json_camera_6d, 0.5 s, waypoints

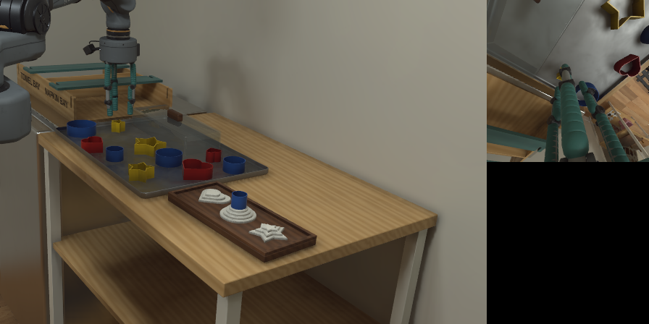R -353 -151 1724, -7 94 34, 46 33 -83, 50. Camera 1397, 8 -94 -34
{"arm": {"position": [-0.353, -0.151, 1.724], "rotation": [0.887, -0.100, 0.451, 0.457, 0.331, -0.826], "gripper": 0.050}}

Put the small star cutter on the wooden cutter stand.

{"arm": {"position": [-0.356, -0.143, 1.736], "rotation": [0.891, -0.100, 0.442, 0.448, 0.343, -0.826], "gripper": 0.051}}
